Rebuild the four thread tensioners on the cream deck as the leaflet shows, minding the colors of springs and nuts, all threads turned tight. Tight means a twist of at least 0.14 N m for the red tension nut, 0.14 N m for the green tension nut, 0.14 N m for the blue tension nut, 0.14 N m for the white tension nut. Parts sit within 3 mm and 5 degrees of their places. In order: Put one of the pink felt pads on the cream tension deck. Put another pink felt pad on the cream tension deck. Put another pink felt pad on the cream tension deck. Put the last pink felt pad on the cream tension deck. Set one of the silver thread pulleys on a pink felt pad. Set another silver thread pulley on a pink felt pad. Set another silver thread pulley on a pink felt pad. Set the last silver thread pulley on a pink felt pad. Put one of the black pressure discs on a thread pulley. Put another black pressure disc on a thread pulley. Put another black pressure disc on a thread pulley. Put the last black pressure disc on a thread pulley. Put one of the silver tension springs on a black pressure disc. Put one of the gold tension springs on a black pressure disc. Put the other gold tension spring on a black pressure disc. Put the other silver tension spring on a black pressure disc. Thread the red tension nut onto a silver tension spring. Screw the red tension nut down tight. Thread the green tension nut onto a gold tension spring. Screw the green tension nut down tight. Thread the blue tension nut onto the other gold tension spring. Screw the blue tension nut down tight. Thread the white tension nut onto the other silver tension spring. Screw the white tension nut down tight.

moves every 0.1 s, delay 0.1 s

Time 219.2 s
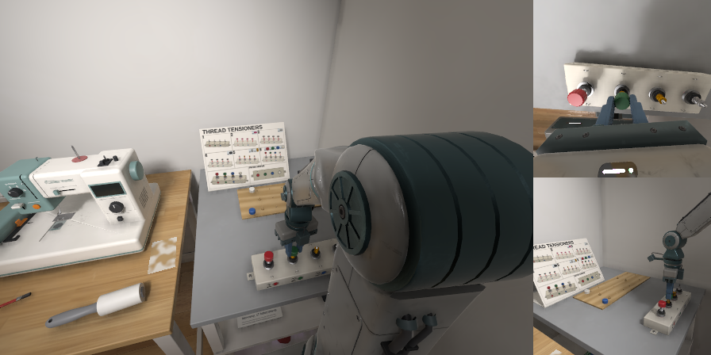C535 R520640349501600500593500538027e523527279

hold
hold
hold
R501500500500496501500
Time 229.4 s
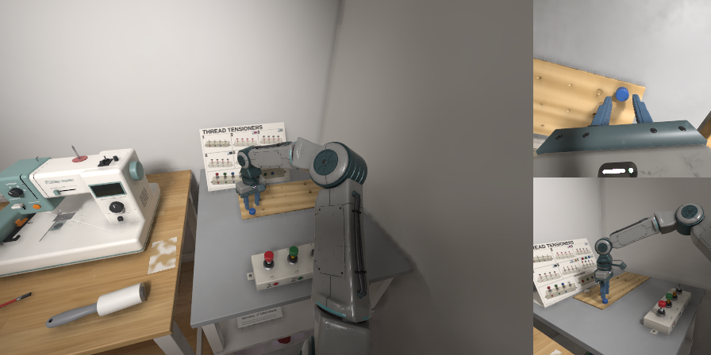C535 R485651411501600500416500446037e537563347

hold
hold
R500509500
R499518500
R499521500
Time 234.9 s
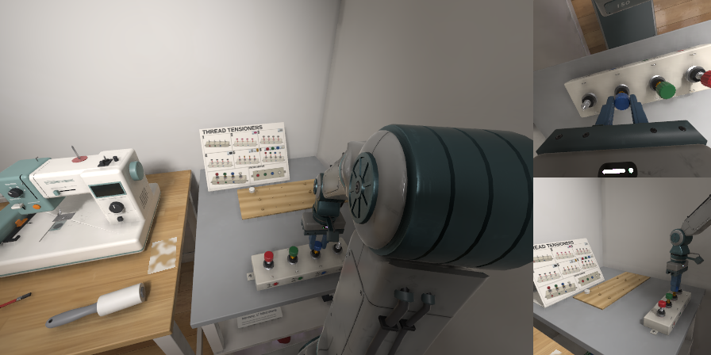C535 R539639353500600500400500497027e528528283

R500501500500541500500
R500501500500552500500
R500501500500554500500
R500501500500555500500
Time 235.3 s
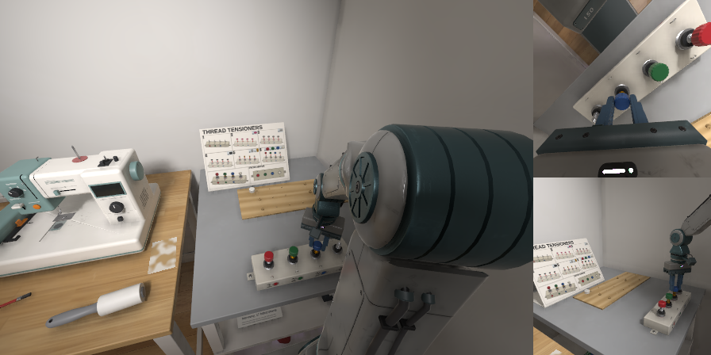C535 R539639353500600500413500550027e528528283

R500501500500555500500
R500501500500555500500
R500501500500554500500
R500501500500554500500
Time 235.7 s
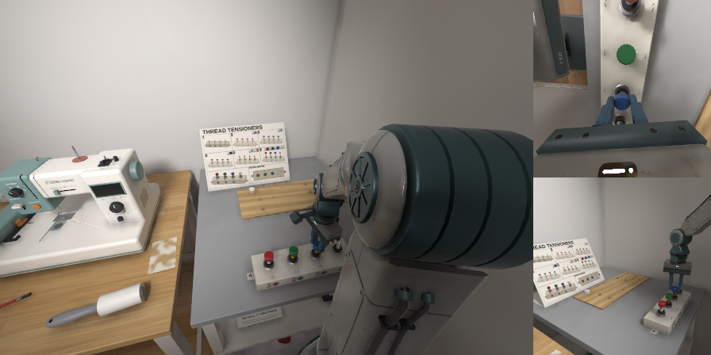C535 R539639353500600500481500598027e528528283

R500501500500555500500
R500501500500555500500
R500501499500555500500
R500501499500555500500
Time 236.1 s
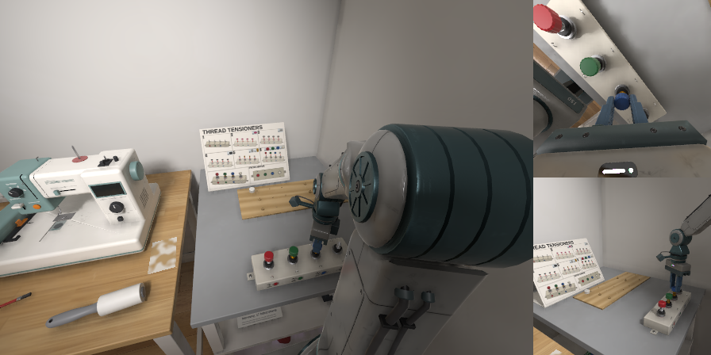C535 R539639353501600500554500584027e529528283

R500501499500555500500
R500501499500554500500
R500501499500551500500
R500501499500533500500
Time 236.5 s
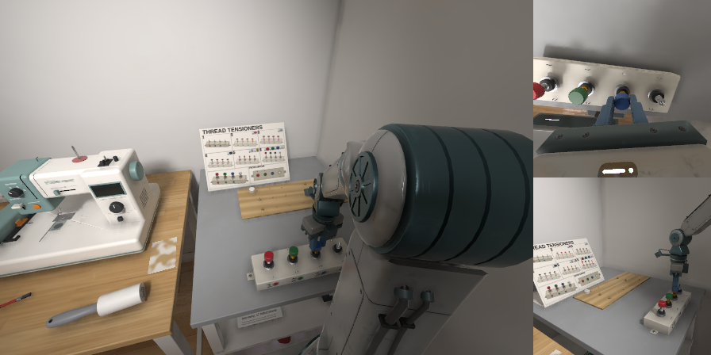C535 R539639353500600500595500533027e529528283

R500501499500514500500
hold
hold
R500501499500500500510
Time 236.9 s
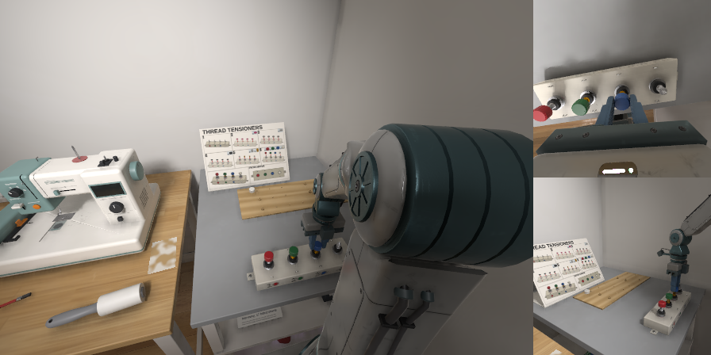C535 R539639353500600500599500513027e529528284

R500501499500500500509
R500500500500496500500
R500500500500477500500
R500500500500456500500
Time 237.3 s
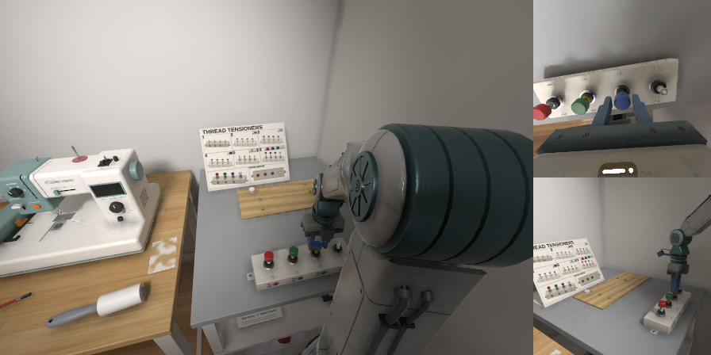C535 R539639353500600500597500525036e529528284

R500500500500444500500
R500499500500442500500
R500500500500442500500
R500500500500442500500
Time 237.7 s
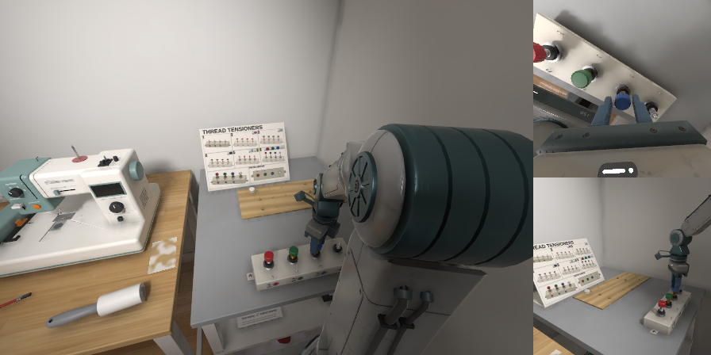C535 R539639353501600500550500587036e528528283

R500500500500441500500
R500500500500441500500
R500500500500441500500
R500500500500442500500
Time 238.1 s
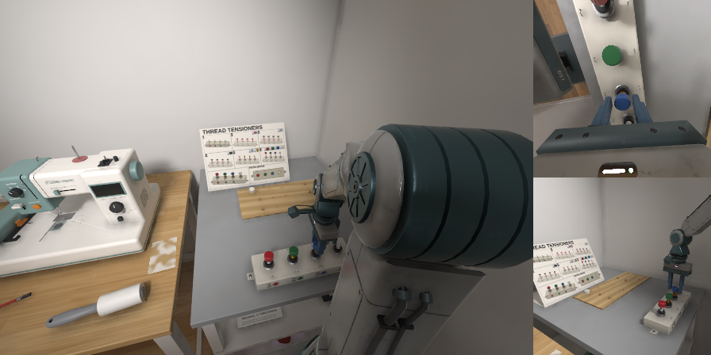C535 R539639353500600500469500595036e528528283

R500500500500442500500
R500500500499442500500
R500500500499441500500
R500500500500441500500
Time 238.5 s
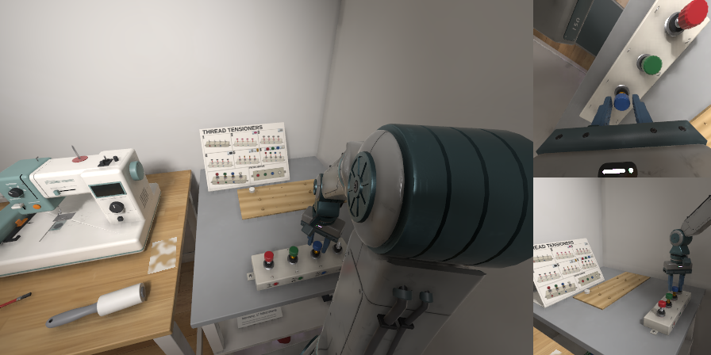C535 R539639353500600500409500542036e528528284

R500500500500442500500
R500500500500442500500
R500500500500441500500
R500500500500441500500
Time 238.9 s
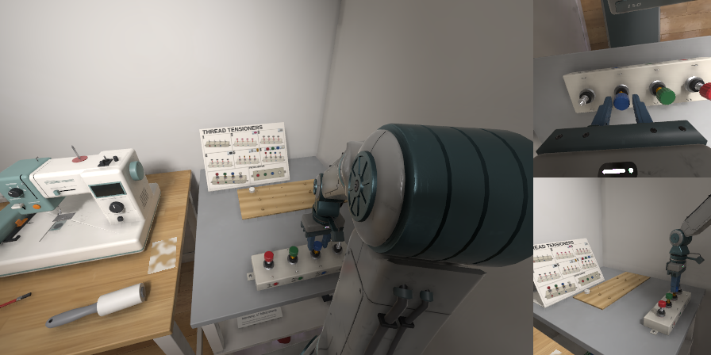C535 R539640353500600500404500471036e528528284

R500500500500442500500
R501500500500442500500
R500500500500441500500
R500500500500441500500
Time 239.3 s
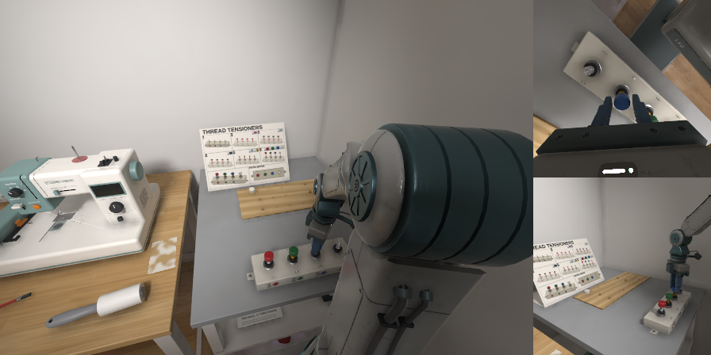C535 R539640353500600500466500406036e528528284

R500500500500442500500
R500499500500442500500
R500499500500442500500
R500500500501441500500
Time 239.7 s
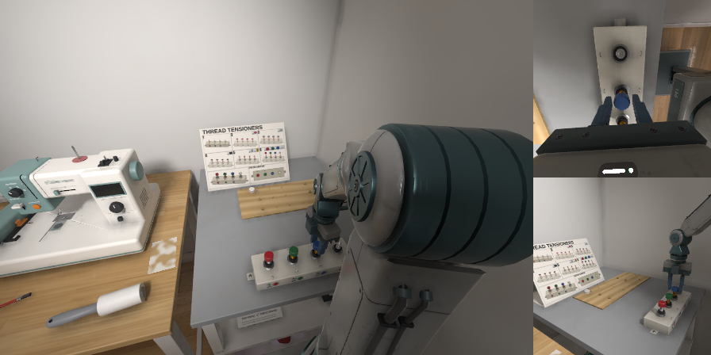C535 R539639353500600499546499411036e528528284

R500501500500441500500
R500500500500445500500
R500500500500465500500
R500500500500486500500
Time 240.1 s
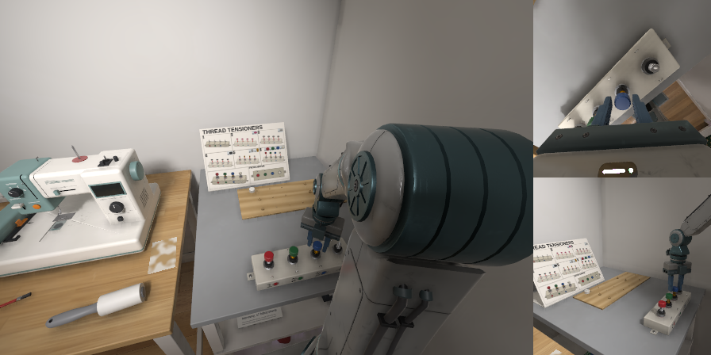C535 R539639353500600500593500463036e528528284

hold
R500500500500500500464
hold
hold
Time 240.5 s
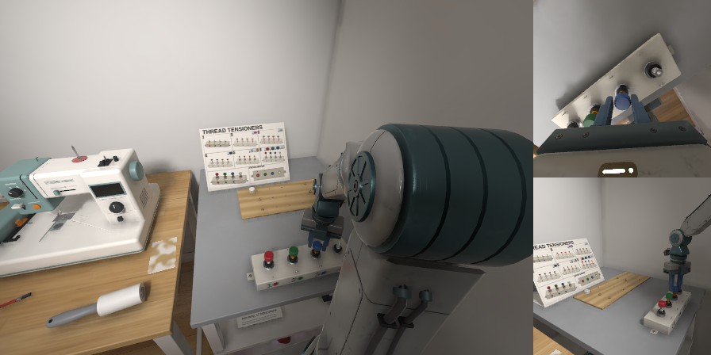C535 R539640353500600500594500466027e528528284

hold
R500500500500504500500
R500500500500523500500
R500500500500544500500
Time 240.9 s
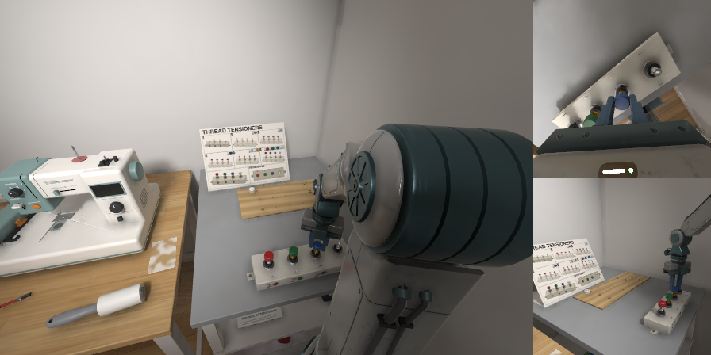C535 R539640353500600500592499461027e528528284

R500499500500555500500
R500499500500557500500
R500499500500558500500
R500499500500558500500
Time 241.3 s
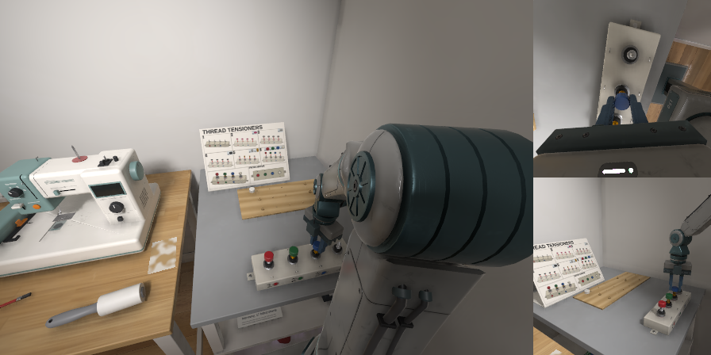C535 R539640353500600500530500405027e528528284

R500499500500558500500
R500499500500558500500
R500499500500558500500
R500499499500557500500
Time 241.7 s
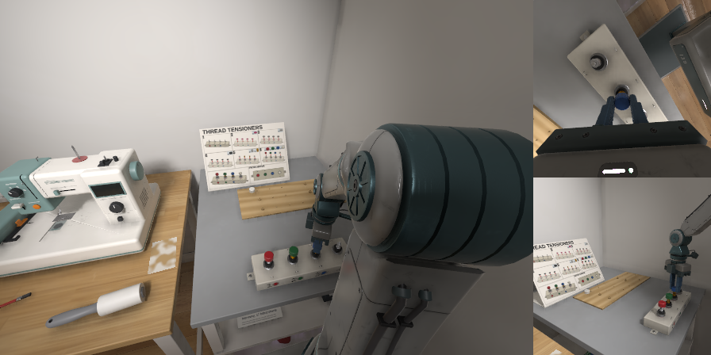C535 R539640353500600500450500413027e528528284

R500499499500557500500
R500499499500558500500
R500499499500558500500
R500499499500558500500
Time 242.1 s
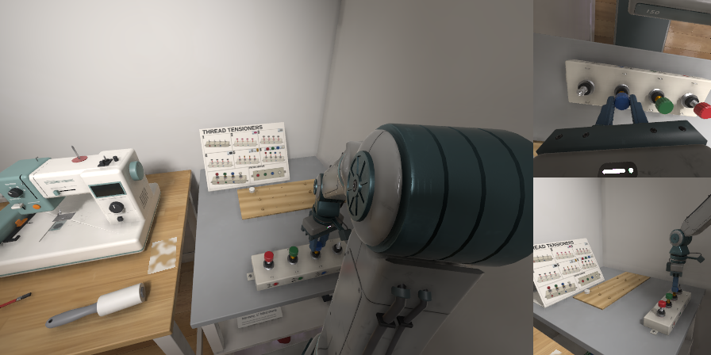C535 R539640353500600500406500467027e528528284

R500499499500558500500
R500499499500558500500
R499499499500558500500
R499499499500558500500
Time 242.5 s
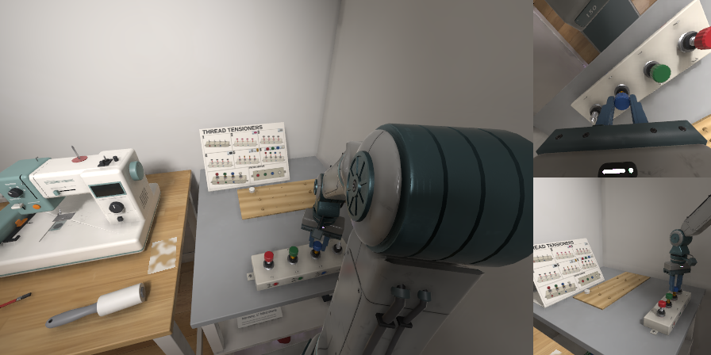C535 R539640353500600500417500555027e528528283

R499499499500558500500
R499499499499558500500
R499499499499557500500
R499499499500557500500
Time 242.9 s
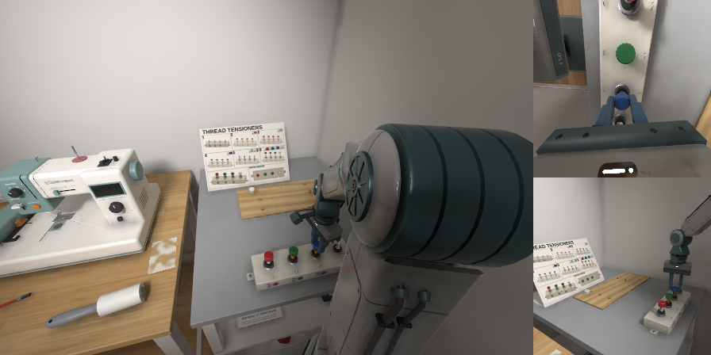C535 R539640353500600500483500599027e528528284

R499499499500558500500
R499499499500558500500
R499499500500558500500
R499499500500558500500
